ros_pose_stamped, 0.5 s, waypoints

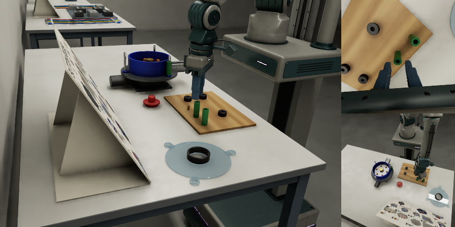R 453 203 85, 0 -1 -100, 74 68 0, 27. Base. Camera 897 981 431, -38 -82 -42, -92 40 4
pose: {position: {x: 0.4528, y: 0.2032, z: 0.0853}, orientation: {x: 0.401, y: 0.916, z: -0.004, w: 0.002}}
gripper: {position: 0.0269}
base: {forward: 0.0000, left: 0.0000, turn_left: 0.000}

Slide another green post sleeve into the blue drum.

pose: {position: {x: 0.4507, y: 0.2040, z: 0.0504}, orientation: {x: 0.362, y: 0.932, z: -0.004, w: 0.003}}
base: {forward: 0.0001, left: 0.0000, turn_left: 0.000}
